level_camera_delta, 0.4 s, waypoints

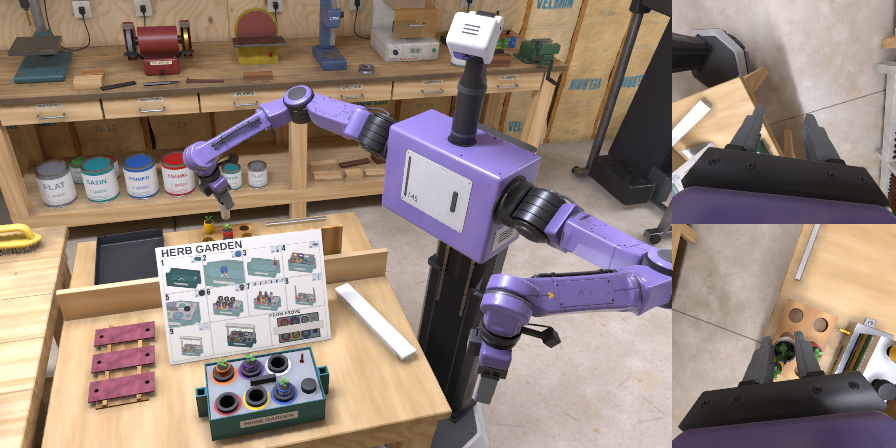R -310 1019 1511, 26 93 26, 70 0 -71, 30. L 308 838 677, 0 100 0, -27 0 -96, 54. Base. Camera 1152, 2 59 81, 100 -4 0

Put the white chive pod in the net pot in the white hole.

R509408414500450499497 L500500500 B500500500
